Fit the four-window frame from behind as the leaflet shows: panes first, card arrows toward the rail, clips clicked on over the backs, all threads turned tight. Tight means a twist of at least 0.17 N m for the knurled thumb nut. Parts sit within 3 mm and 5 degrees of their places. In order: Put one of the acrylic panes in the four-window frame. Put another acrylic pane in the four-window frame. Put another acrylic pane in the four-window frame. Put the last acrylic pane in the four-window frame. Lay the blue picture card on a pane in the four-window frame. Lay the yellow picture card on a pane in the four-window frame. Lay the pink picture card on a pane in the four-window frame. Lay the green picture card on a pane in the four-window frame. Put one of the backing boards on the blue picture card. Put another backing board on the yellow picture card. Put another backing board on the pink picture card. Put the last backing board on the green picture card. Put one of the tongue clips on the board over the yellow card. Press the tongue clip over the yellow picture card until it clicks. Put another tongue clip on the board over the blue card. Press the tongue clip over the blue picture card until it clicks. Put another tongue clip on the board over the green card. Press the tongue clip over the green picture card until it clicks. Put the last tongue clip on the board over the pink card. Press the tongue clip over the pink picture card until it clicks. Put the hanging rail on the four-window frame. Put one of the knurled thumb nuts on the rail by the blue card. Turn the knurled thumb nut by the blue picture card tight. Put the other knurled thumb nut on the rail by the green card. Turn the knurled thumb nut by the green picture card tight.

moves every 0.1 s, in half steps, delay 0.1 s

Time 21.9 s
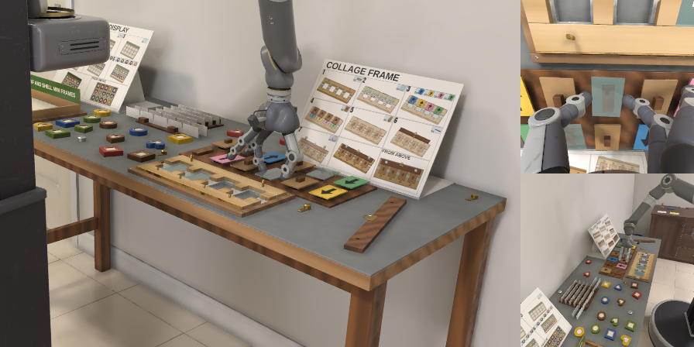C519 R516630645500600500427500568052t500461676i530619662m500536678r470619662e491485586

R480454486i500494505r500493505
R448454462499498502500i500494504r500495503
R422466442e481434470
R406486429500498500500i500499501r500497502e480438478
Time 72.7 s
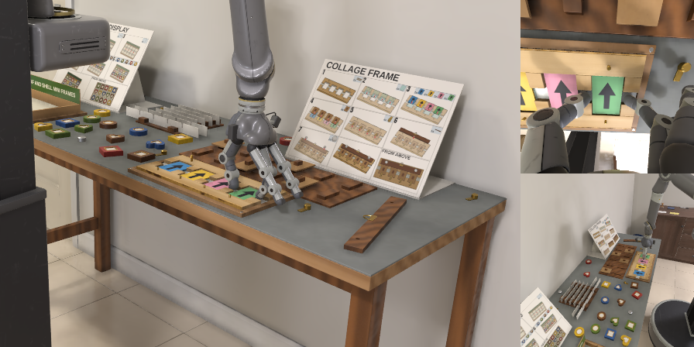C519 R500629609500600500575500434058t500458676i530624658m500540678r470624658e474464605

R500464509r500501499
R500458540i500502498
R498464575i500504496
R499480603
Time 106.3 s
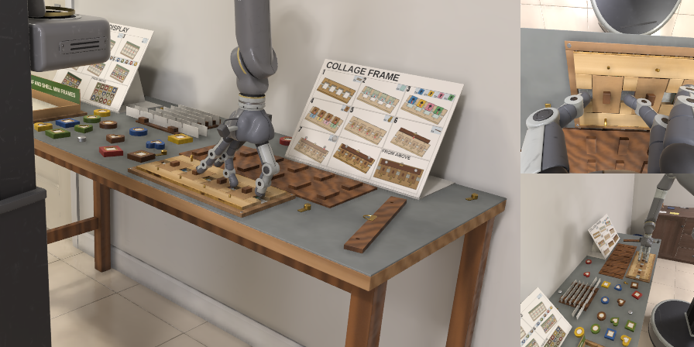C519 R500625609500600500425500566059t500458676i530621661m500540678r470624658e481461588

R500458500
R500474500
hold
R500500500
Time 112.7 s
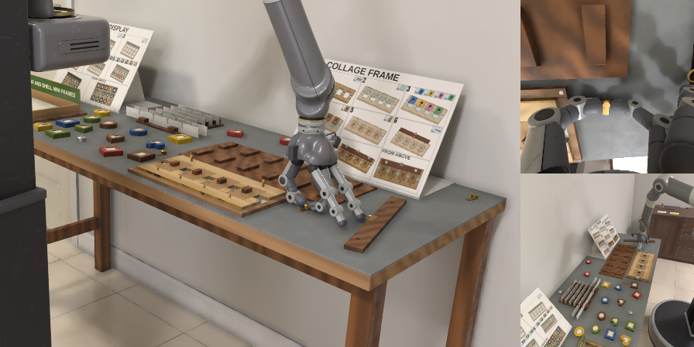C519 R535636598504600496570494429013t500479657i530619662m500516660r470618662e482482608

R487430504500484500500i500492505r500493505
R472420511500466500500i500492505m500497499r500492505
R448446518500438500500t500503499i500494504
R427480524500412500500
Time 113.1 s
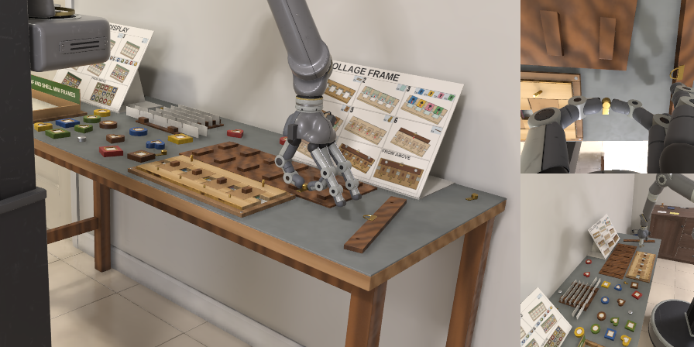C519 R530621600506600497583494444013t500480657i530608669m500516660r470608669e476466605

R418498528499400502500
R418500528499400502500
R418500528499402502500
R417500530500400500500
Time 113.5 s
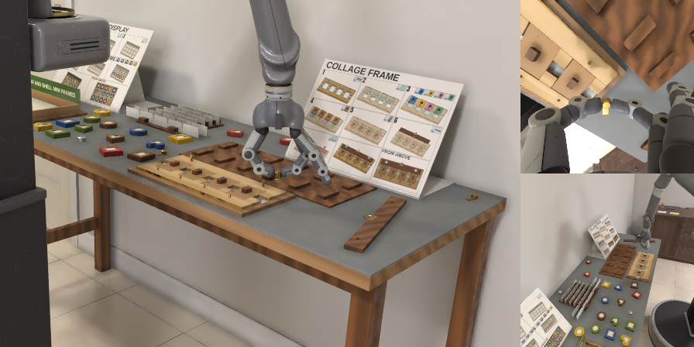C519 R515620605507600500600493507012t500480657i530606671m500516660r470606670e475459599

R418500528502400501500
R418500528501400503500
R418500528499402502500
R418500528499402502500
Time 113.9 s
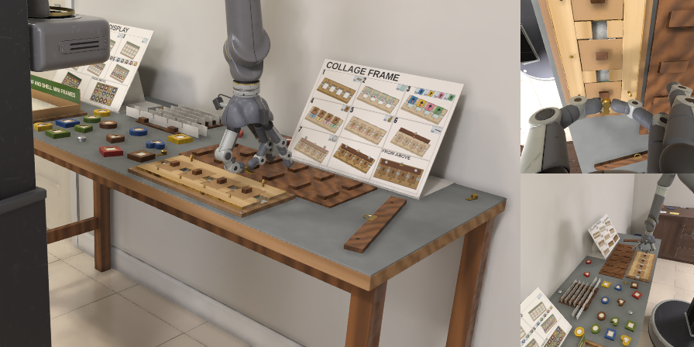C519 R497620612505600505566493575012t500480657i530606671m500516660r470606670e473455596

R417500530499402502500
R420500529500402500500
R420500529500402500500
R420502529499402502500
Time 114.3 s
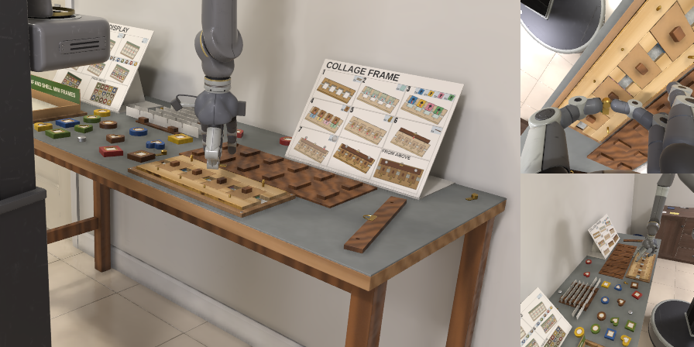C519 R476620619500600506485494599012t500480657i530606671m500516660r470606670e467453604

R423512528499406502500
R434524524500418500500
R459536515500450500500
R485542503499482502500
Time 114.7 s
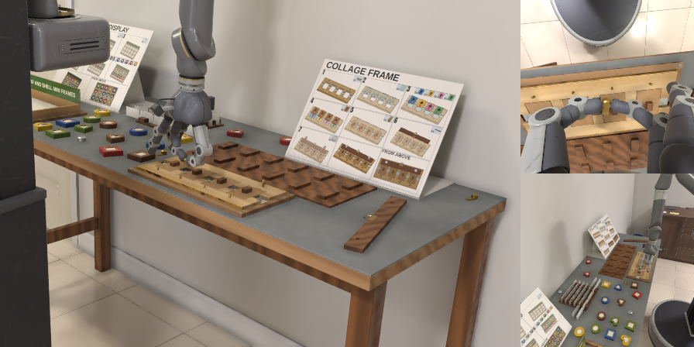C519 R461624626496600504427494568012t500480657i530606671m500516660r470606670e461458617

R498528499
R501512498
hold
hold
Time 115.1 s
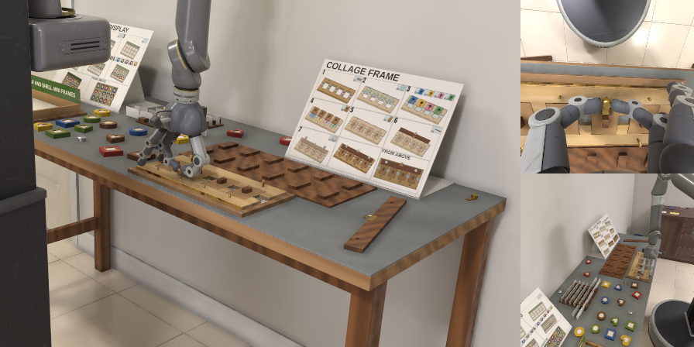C519 R460629625495600504425494565012t500480657i530606671m500516660r470606670e462461619

hold
hold
hold
R500502500503498499500
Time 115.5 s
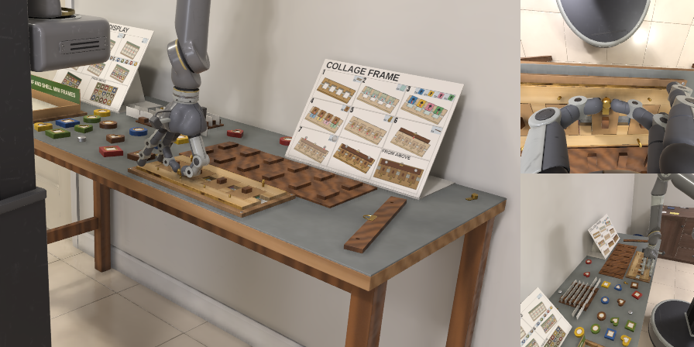C519 R460629625495600504425494566012t500480657i530606671m500516660r470606670e462461619

R501504498504496497500
R499506497
R499506502500498500500
R500508500
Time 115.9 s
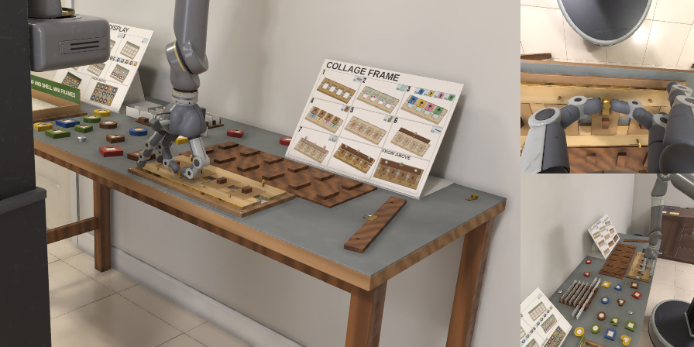C519 R460630625496600505424494564012t500480657i530606671m500516660r470606670e461463621

R501508498
R500506500
hold
hold
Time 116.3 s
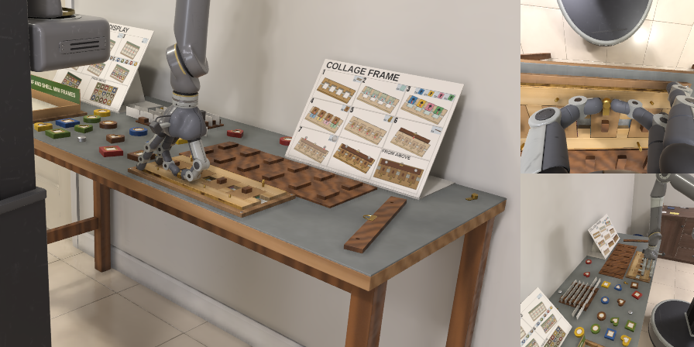C519 R460632625496600505423494564012t500480657i530606671m500516660r470606670e462464622

hold
Rt500501500m500498499
Rt500499500m500499500
Rt500498500m500502500
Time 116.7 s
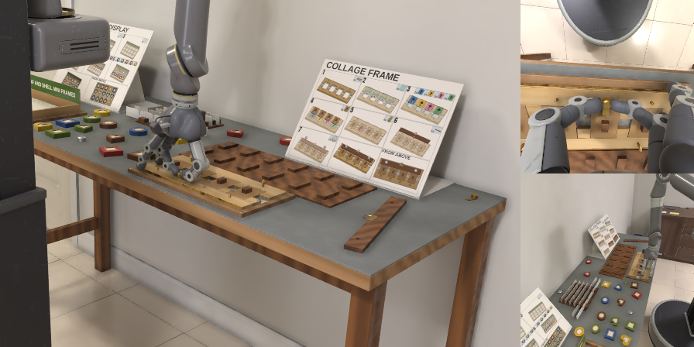C519 R460632625496600505423494564013t500480657i530606671m500516660r470606670e461464622

Rt500497500m500503500
Rt500497500m500503500
Rt500498500i500502499m500503500r500502499
Ri500510493r500510493
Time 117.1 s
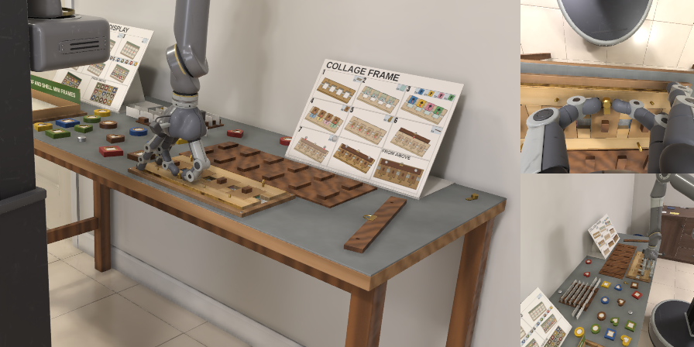C519 R460632625496600505423494564018t500478658i530606671m500519660r470606670e461464622

Ri500514490r500513491
R500494500i500513490m500501500r500512491
R500480500i500509493r500509494
R498478499496500498500i500505495r500506495
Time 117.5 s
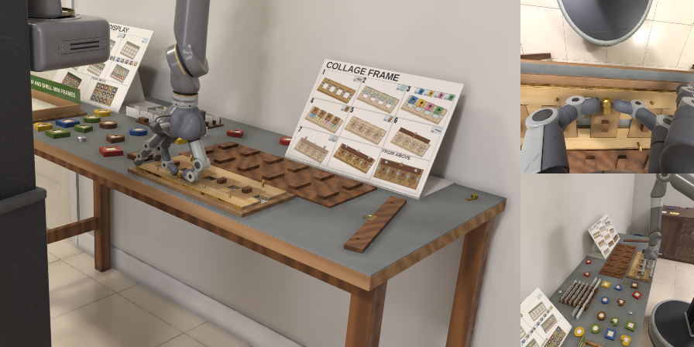C519 R460630626496600505423494564021t500477657i530620661m500521660r470619661e461462620

R497486501492500494500i500503497r500504497
R498494504491500491500i500502498
hold
hold
